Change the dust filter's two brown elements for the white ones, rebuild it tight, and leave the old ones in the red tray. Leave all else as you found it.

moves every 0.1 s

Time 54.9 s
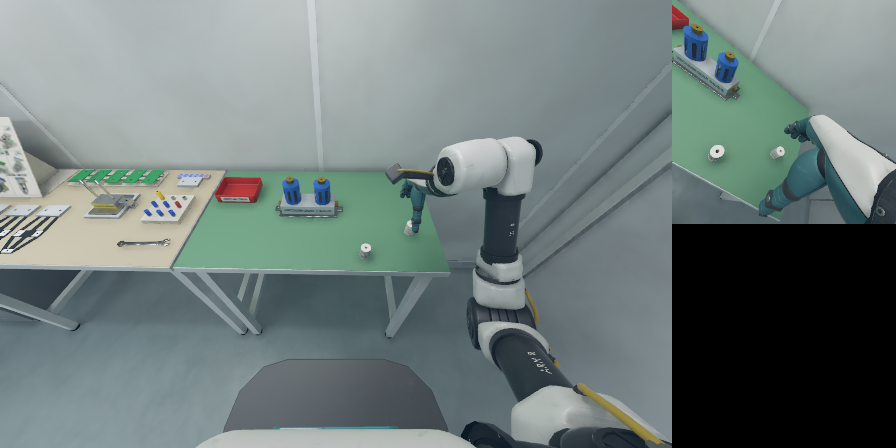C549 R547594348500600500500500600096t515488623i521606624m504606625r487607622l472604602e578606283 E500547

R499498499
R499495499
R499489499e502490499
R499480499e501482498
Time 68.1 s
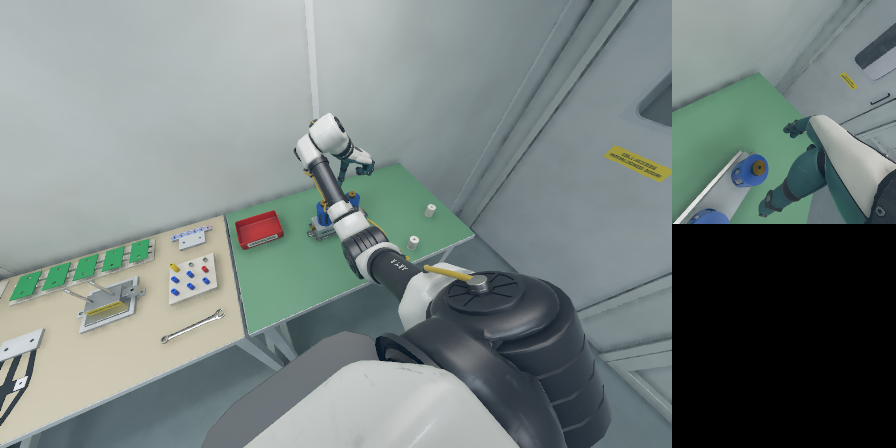C550 R517615400500600500582500557096t515488623i523606624m506606625r490540566l479539560e519603318 E466550

hold
hold
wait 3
R499497498
R499496497
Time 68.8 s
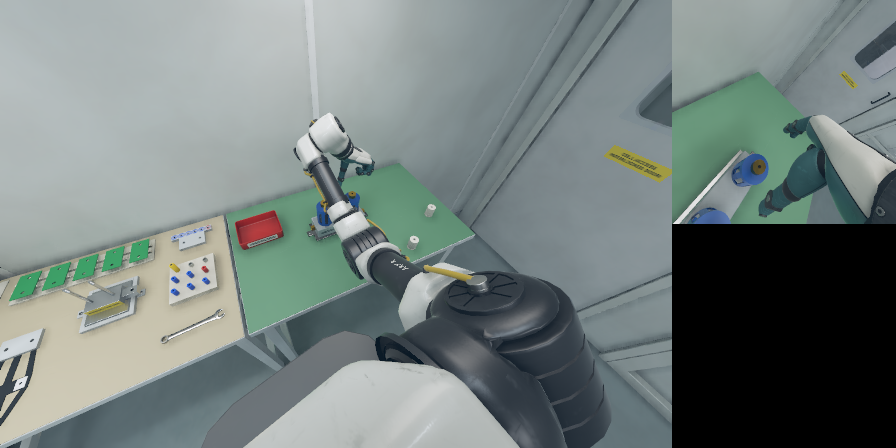C550 R517615400500600500582500557096t515488623i523606624m506606625r490540566l479539560e519603318 E466550

hold
hold
hold
R500509499500505500500t500509501i500487501m500491500
R500519500500511501500t500512501i500485501m500488500
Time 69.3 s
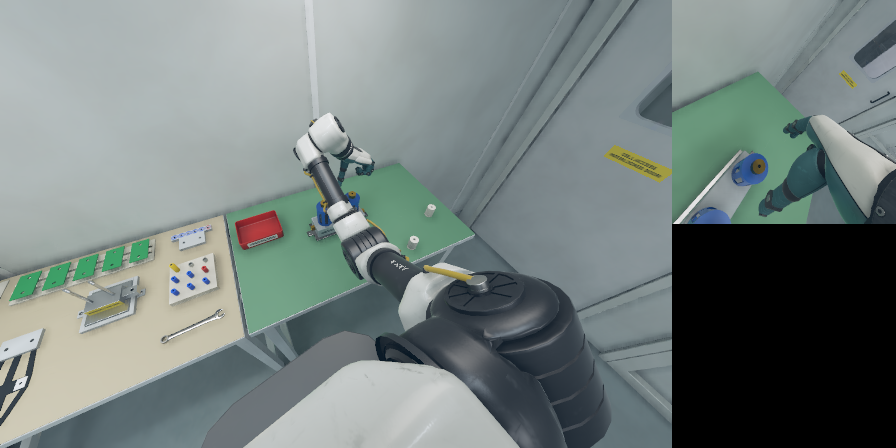C550 R517616400500600500584500555096t515490624i523602625m506604625r490540566l479539560e519603318 E466550

R499526500500514501500t500513501i501487500m500488500
R498526501500514500500t500512500i501489500m500488500
R498527500500514500500t500513500i500488500m500488500
R499525500500513500500t500512500i500488500m500488500
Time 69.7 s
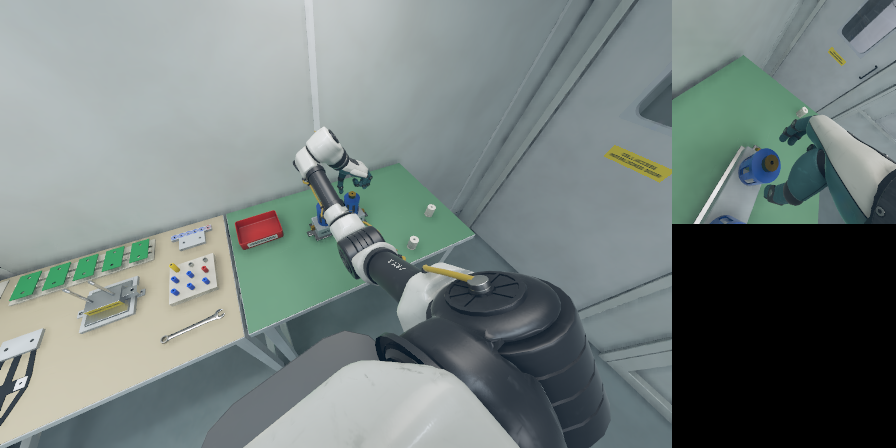C550 R516628400499600500593501536064t515507624i524584625m506587625r490540566l479539560e517602318 E466550

R500520500500511500500t500512500i500488500m500488500
R500514499500508500500t500510500i500488500m500488500
R500506499500504500500t500509500i500488500m500488500
Rt500509500i500494500m500488500
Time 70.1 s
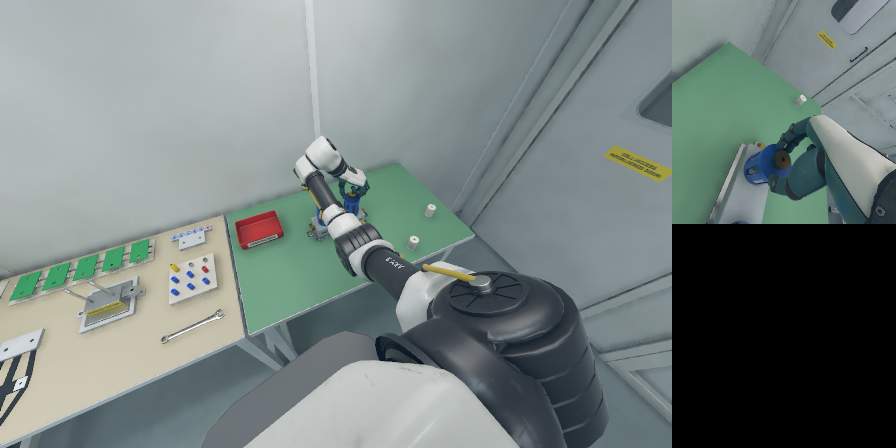C550 R516635401499600499597501525035t515520624i524568626m506572625r490540566l479539560e515601318 E466550

Rt500510500i500495500m500495500
Rt500505500i500497500m500494500
Rt500504500
Rt501507498i499495499m500496499l500500499
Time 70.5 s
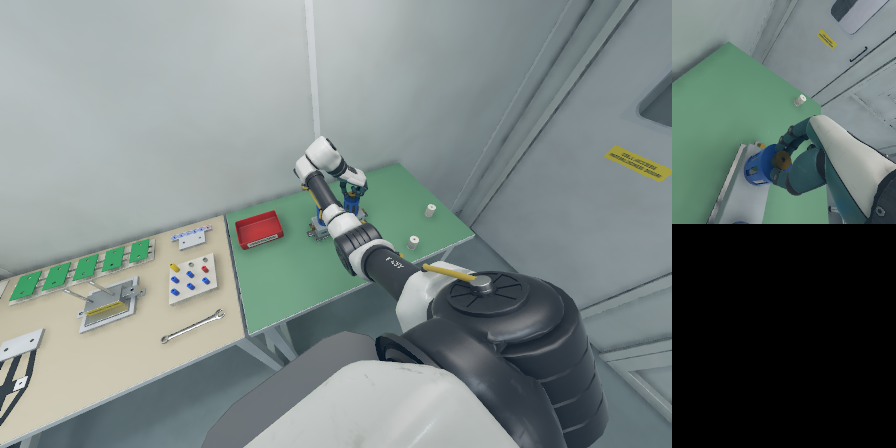C550 R516635401499600499597501525022t515527625i524564626m506565626r490540566l479539560e515601319 E466550

Rt502519494i498490497m500492496r500501498l501500497
Rt502526490i498487495m500488494r500500497
Rt502522492i498489496m500490495r500500497l501501497
Rt501521493i498488496m499489495r500500497l501500497
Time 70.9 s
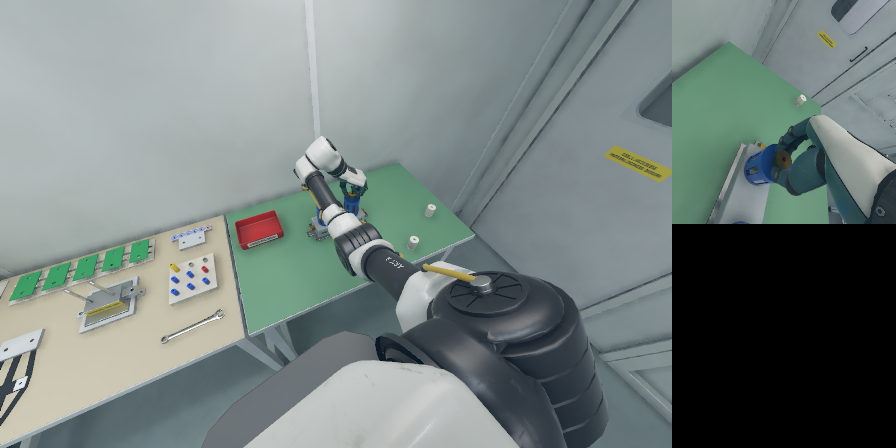C550 R516635401500600499597501525019t516530624i524563625m507564625r490540563l479539556e515601318 E466550

Rt501520494i498489497m499489496r500500497l501500498
R500497498501484500500t501519494m499490496r500500497l500500498
R500498497501463500500t501518495i499490497m500490497r500501497l500500498
R500498497500449500500t501517495m500491497l500500498
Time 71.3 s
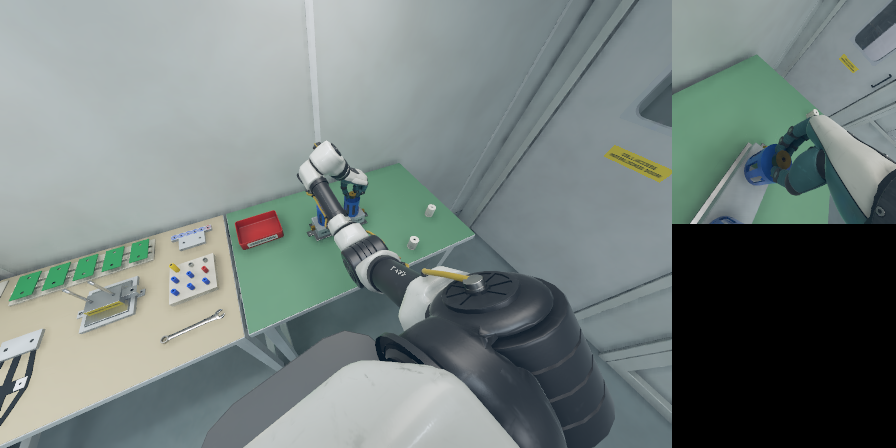C550 R516635401499600500583501556019t516530624i524563626m506564625r490540559l479539554e519606314 E466550

R500498497500445500500t500516495i499491497m500492497r500501497l500501498
R500498497500445500500t499515496
R500498497501444500500t499513496i498492498m500493497r500501498l500501499
R500498498501444500500t499512496l500501499
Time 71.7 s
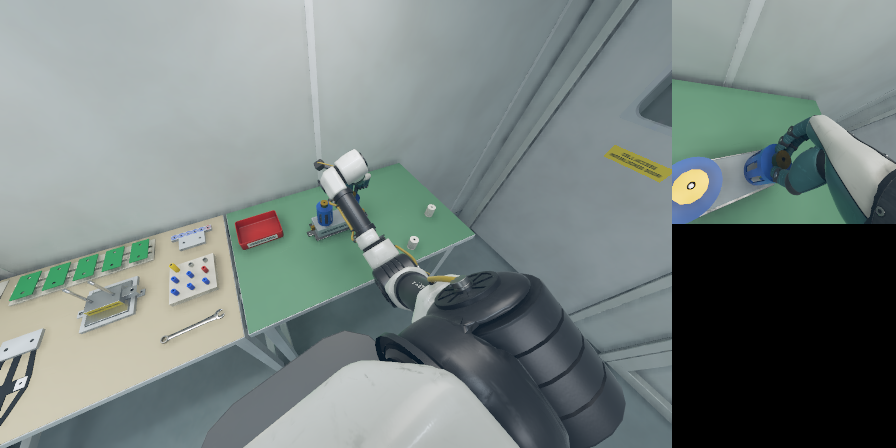C550 R516635400500600500518500598019t516530624i524563626m506564625r490541557l478541552e537615307 E466550

R500498498500444501500t499512497i499492498r500501499
R500498498499444501500r500501499l500501499
R500498498500445501500r499502499
R500498498500447501500t499511497
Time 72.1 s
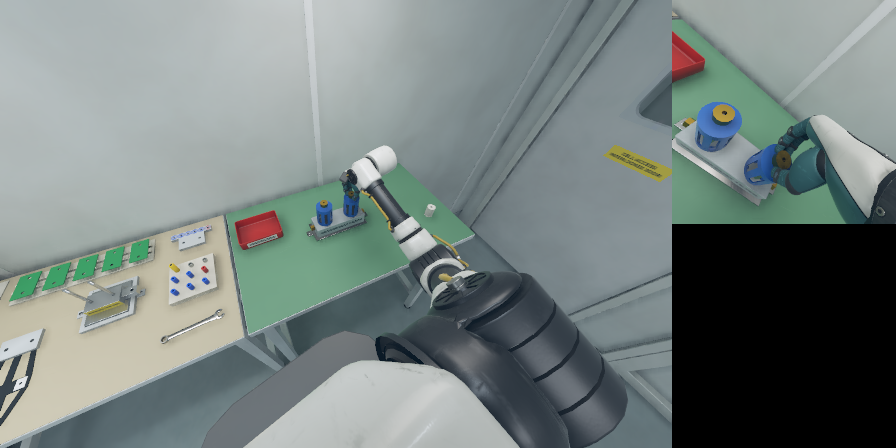C550 R516635400501600500442500582019t515530624i524563626m506565625r490543556l478542551e558609309 E466550

R501498498500449501500t499510497i499494498m500494498
R501498498499452501500t500509497
R501498498499452501500
R501498499499453501500t500510497
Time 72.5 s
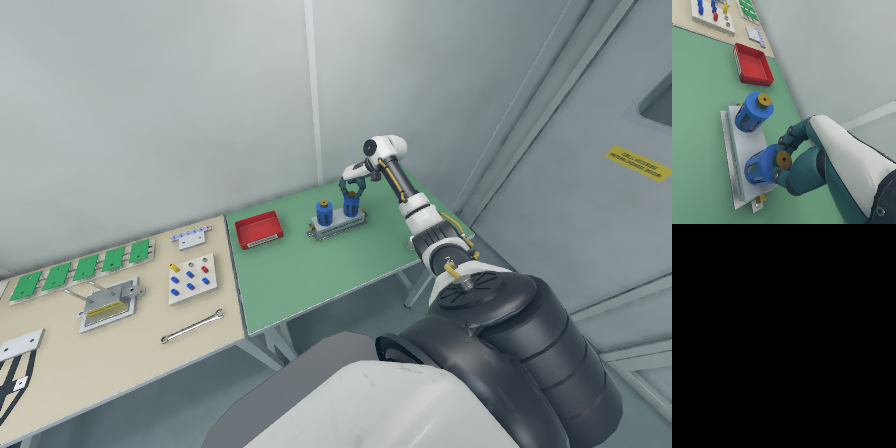C550 R516635400500600500403500525019t515529624i524563625m506565626r489543556l478542551e559599319 E466550

R501498499500458501500t501514496i498492498m500491497
R501498498500463500500t501518495i498490497m500490496
R501497498500467500500t501516495i498491497m500491496
R500497498500478500500t500507499i500496499m500496499
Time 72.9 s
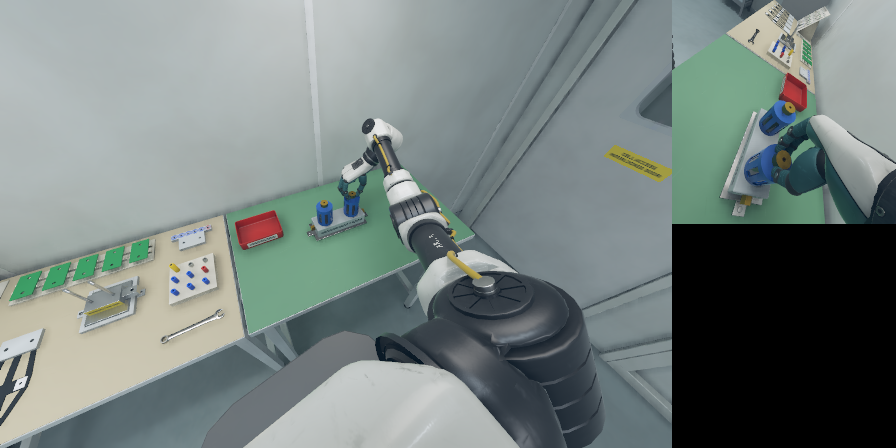C550 R517635400499600500403499474019t515530624i524562625m507564625r489543556l478542551e545589330 E466550

R500497498500493500500t500499500i500501500m500501500
R500497498500510499500t500497500i500503500m500503500
R501498498500525499500t499495500i500505500m500505500
R500498497500533500500t500494500i500507500m500505500r500498504l501499503
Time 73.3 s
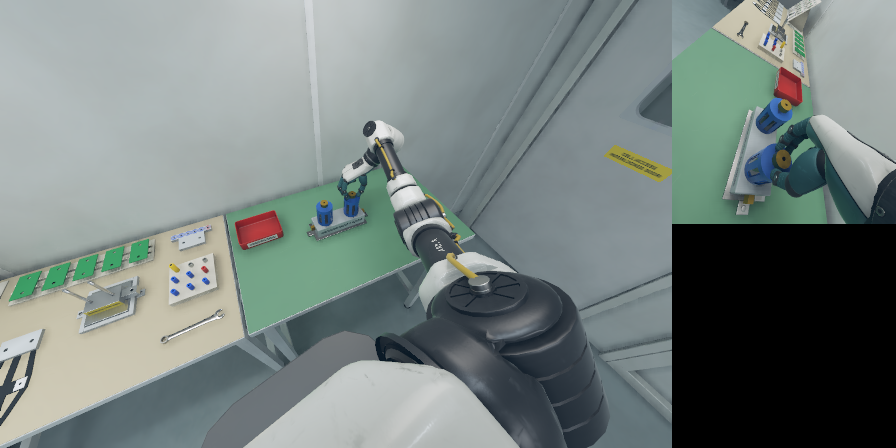C550 R517635400501600500400500494028t515525624i525567626m507569626r489543556l478542551e548591328 E466550

R499498497500536501500t500497500i499507500r500499503l500499503
R498498498500541500500i499503500r500498507l501498506
R498498498500545500500m500500499r500500504l500499504
R498498498501548500500i500498499r500500504l500500503
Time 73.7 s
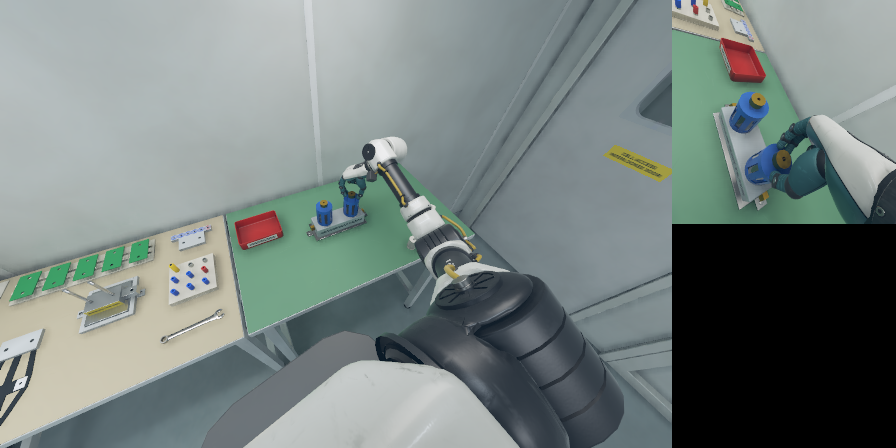C550 R516635400500600499414501551033t515523624i524571626m507571625r490541562l478540557e561601317 E466550

R499498498501548500500i500499500m500499500r500500502l500500502
R498499498500549500500r500500502
R498499499500553500500
R498499500500557500500r500499501l501500501
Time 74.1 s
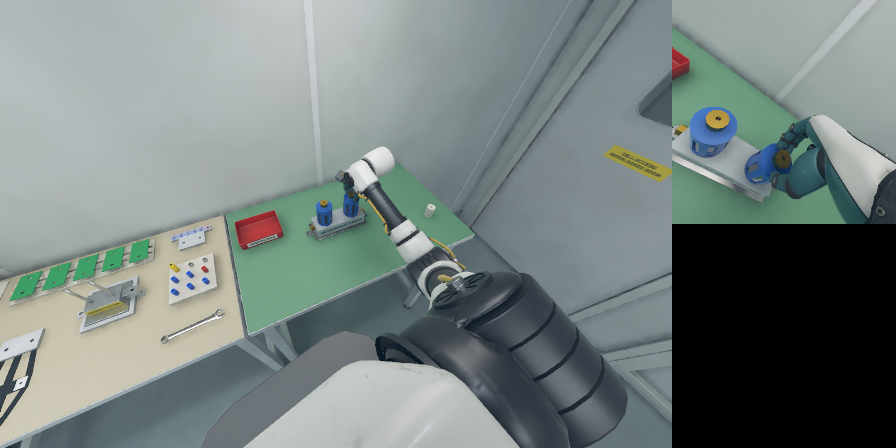C550 R516634400499600500470500596032t515523624i524571626m507570625r490542564l478540558e557610309 E466550

R499499500500559500500
R499499499499560499500r500499501
R499499499499560499500
R498499499499560499500
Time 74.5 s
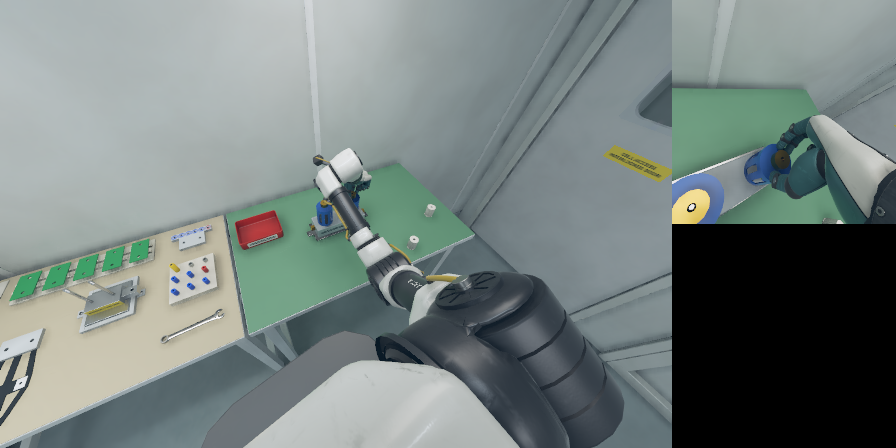C550 R516635401498600500553501585032t515523624i524571626m507570625r490540565l479540559e534614308 E466550

R499499499499560498500r500500501l500499501
R499498499499559498500t500504500i500494500m500495500
R499498498499554499500
R499498498499549499500t500504500i500494500m500494500
